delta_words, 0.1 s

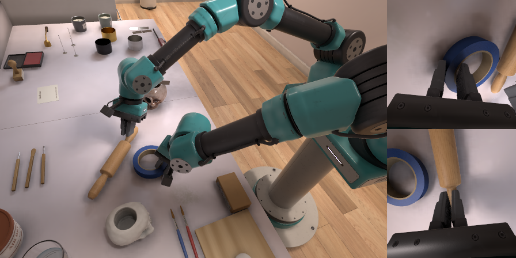R -159 568 484, -12 91 -40, -96 0 29, 6. L -31 601 383, -39 92 5, -84 -38 38, 22. Camera 631, 8 74 67, 99 -10 0

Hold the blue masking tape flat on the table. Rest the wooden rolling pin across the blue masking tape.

R right 0 close 6 L down 3 away 1 tipaway 0 close 5
